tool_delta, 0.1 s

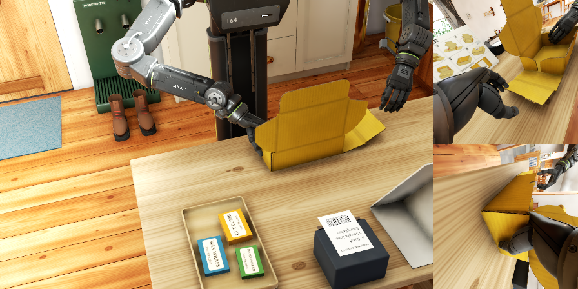R 70 873 1063, 13 75 -65, 97 3 23, 5, tips 12 33 104, 17 50 104, 3 51 104, -10 51 102, -23 51 91. L 426 813 1186, -34 94 -5, 25 14 96, 44, tips 13 -11 105, 18 -67 105, 3 -68 105, -10 -69 102, -23 -70 92. Base. Camera 896, -4 62 79, 100 7 0

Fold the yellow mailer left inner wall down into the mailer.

R503499507500498500495t503520491i500494498m501497499r501496499l501499500 L494505500500504495501t500500500i500500500m500500500r500500500l500500499 B500500500
